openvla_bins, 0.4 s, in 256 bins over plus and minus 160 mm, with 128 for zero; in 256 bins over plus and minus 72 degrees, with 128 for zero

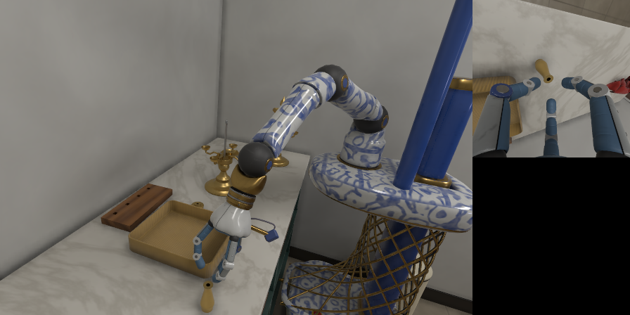R -48 239 569, -35 93 6, -60 -17 -78, 40, tips 0 -28 146, 24 14 146, -24 14 146. Base. Camera 555, 7 -92 -39

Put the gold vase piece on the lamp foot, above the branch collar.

128 129 128 128 128 128 72 128 128 128 128 128 128 128 128 128 128 128 128
